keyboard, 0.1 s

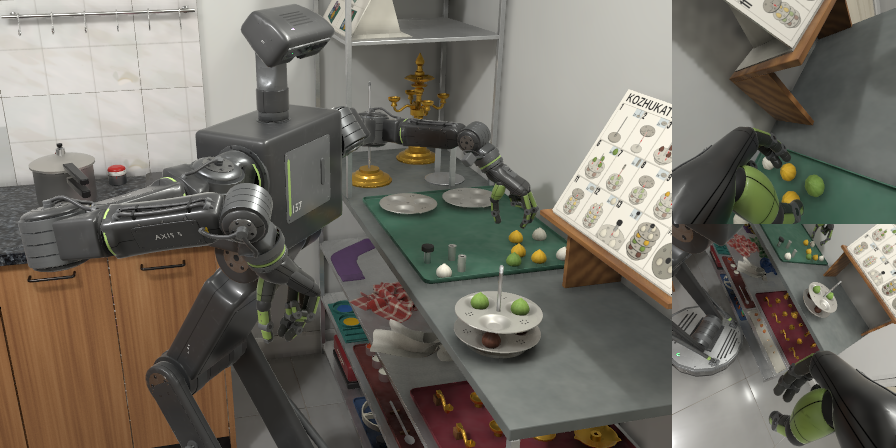R -96 577 999, -17 97 -16, 70 23 68, 18, tips 15 31 124, 23 63 126, 6 63 125, -10 40 66, -21 39 60. L 419 680 1704, 2 100 -1, -89 3 45, 48, tips 15 -16 124, 24 -78 125, 6 -78 125, -10 -40 66, -22 -39 60. Base. Camera 800, 0 37 93, 100 1 0

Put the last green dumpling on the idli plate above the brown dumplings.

R> x1 L> d2 f11
